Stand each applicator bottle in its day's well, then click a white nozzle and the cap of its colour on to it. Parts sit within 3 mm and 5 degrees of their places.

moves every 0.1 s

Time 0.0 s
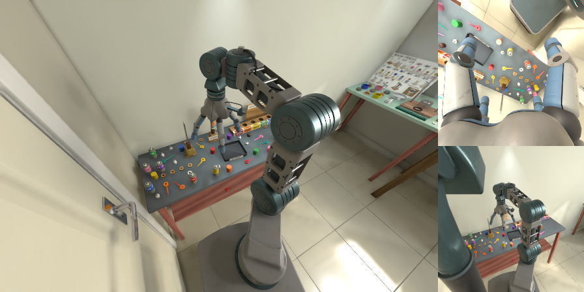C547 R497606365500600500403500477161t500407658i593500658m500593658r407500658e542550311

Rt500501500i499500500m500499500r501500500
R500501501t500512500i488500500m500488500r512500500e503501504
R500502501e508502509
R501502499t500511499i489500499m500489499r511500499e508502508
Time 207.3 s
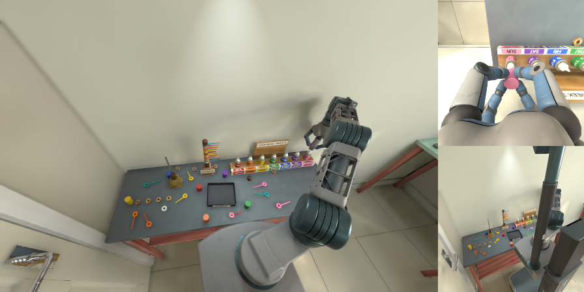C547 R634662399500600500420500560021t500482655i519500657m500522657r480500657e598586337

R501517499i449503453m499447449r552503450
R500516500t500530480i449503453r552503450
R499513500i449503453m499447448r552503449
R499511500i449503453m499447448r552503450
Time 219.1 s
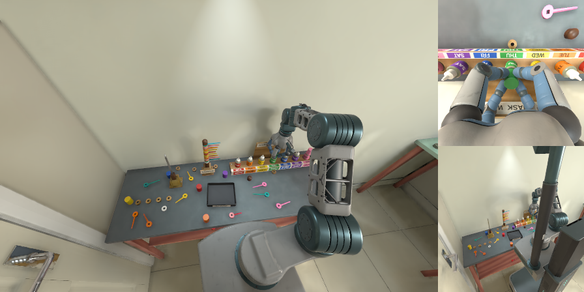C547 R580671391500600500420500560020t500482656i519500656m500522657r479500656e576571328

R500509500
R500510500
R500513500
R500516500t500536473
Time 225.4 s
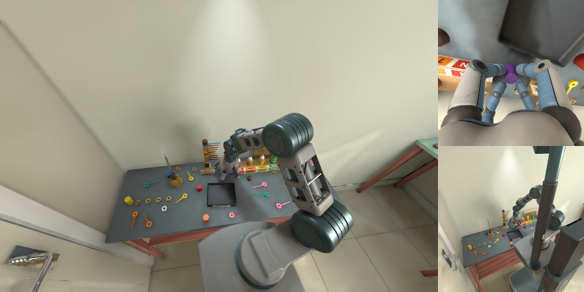C547 R508689371489599511408486536035t500473657i527500658m500527658r473500658e543571324

R500507500t500505500i495500500m500494500r506500500
Rt500505500i495500500m500494500r506500500
Rt500500499i495500500m500499500r506500500
Rt500507497i488500495m500487494r512500495
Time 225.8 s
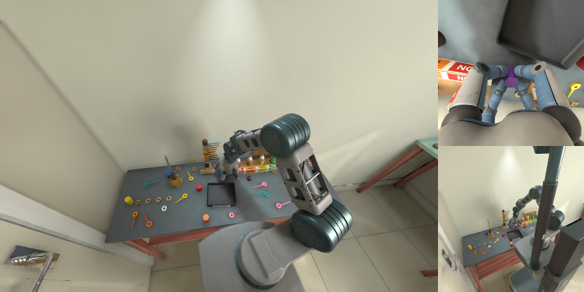C547 R508690371489599512408485536026t500478658i523500658m500523659r478500659e543572324

Rt500522487i467500478m500465477r533500478
Rt500534476i452500458m500451457r548500457
Rt500536473i449500452m500448452r551500452
hold
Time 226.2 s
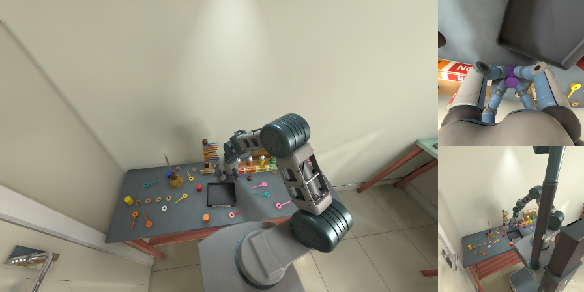C547 R508691371489599512408485536021t500480656i520500657m500520657r480500657e543572324

R500496500t500535475
R500492500
R501484500
R502477500
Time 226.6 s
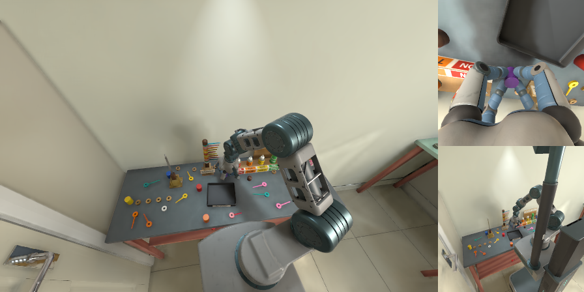C547 R508687371489599512408485536021t500480656i520500657m500520657r480500657e544570323

R506473500
R510472501499501500500e514489486
R516474502
R522476503500501500500
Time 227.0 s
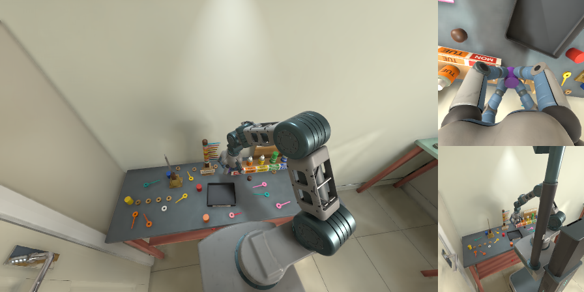C547 R512675371489599511408485537021t500480656i520500657m500520657r480500657e549565317

R531480504499502500500
R540484504499503499500
R548488505499503499500
R552490506499504499500
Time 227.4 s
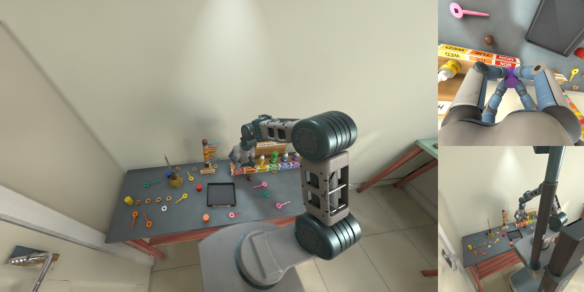C547 R529668373490599511410486540021t500480656i520500657m500520657r480500657e558561313

R554491507499504499500
R553490507499504499500t500534476r550500452
R552489508499504499500e521502493
R553488508499505499500
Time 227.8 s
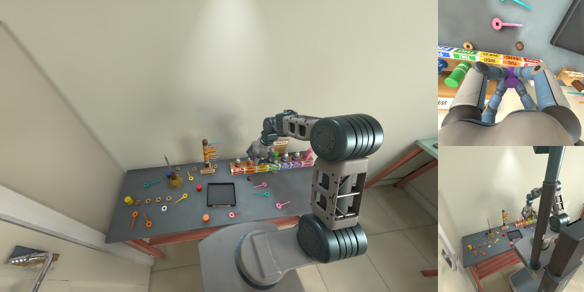C547 R552664376491599510412488546021t500480656i520500657m500520657r480500657e568560310

R553487509500505499500
R552487511500504499500
R551488513499504499500
R551489515499504499500
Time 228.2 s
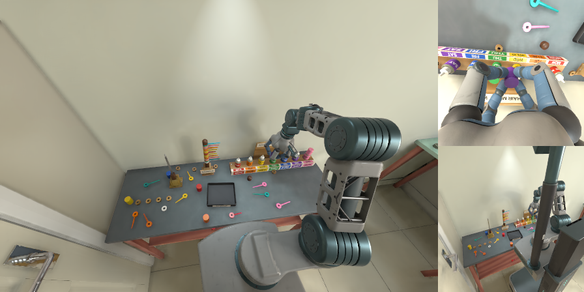C547 R574658381493599510415489552021t500480656i520500657m500520657r480500657e576561310

R550490517500504500500
R550492518500504500500
R551493519500504499500e521515516
R549495521500503499500
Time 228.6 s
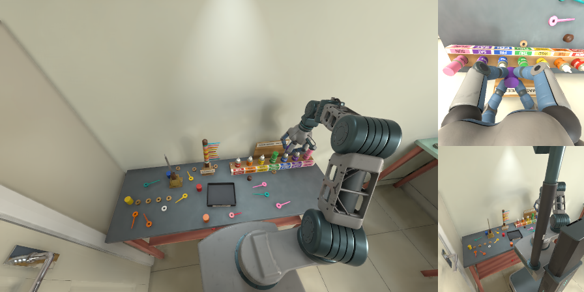C547 R596654388493599509418489557021t500480656i520500657m500520657r480500657e585566316

R546499519500503499500
R540504518
R529510514
R519515509501501500500
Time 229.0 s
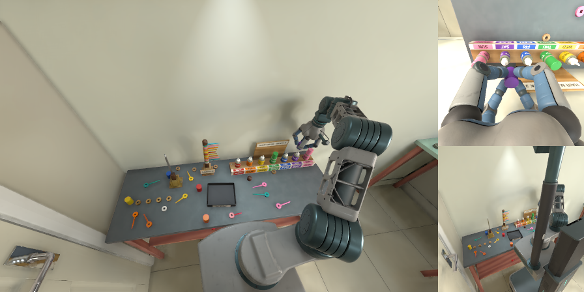C547 R613656396494599509420490559021t500480656i520500657m500520657r480500657e592573324

R509514504
R503510502
R500505500
R499502499500500499500
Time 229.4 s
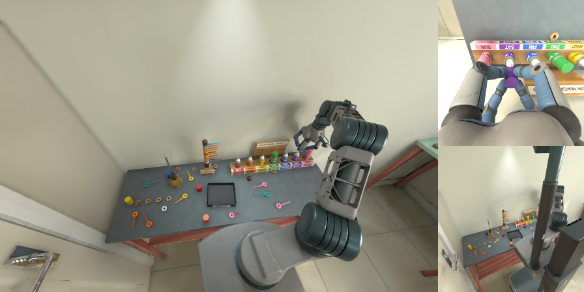C547 R616661397494599510420489559021t500480656i520500657m500520657r480500657e594576326

Rt500533477i450500451r550500451
hold
hold
R500506500
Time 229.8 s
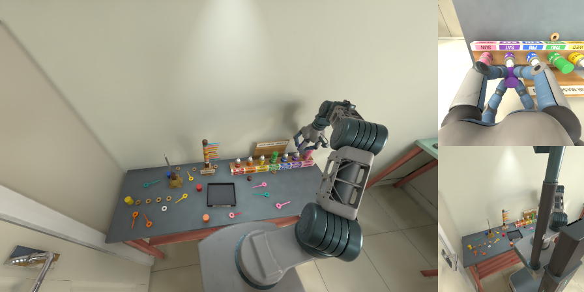C547 R616661397495599510420490559021t500480656i520500657m500520657r480500657e594575326

R500512500
R500516499
R500516499
R499514500
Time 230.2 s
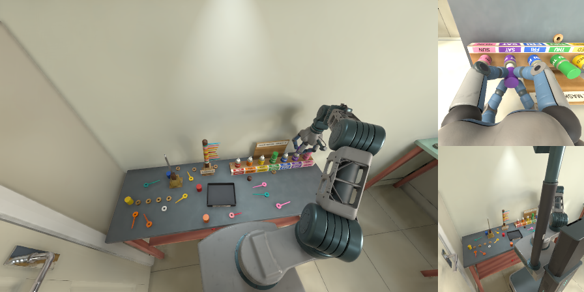C547 R616667396495599510420490559021t500480656i520500657m500520657r480500657e594577327

R500510500
R500508500
R500508500
R500510500
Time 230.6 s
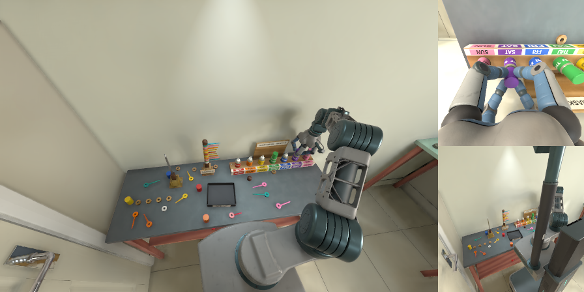C547 R616671397495599510420490559021t500480656i520500657m500520657r480500657e595579328

R500511500
R500512499
R500515500
R500516500t500535475i450500454r550500453e502510502
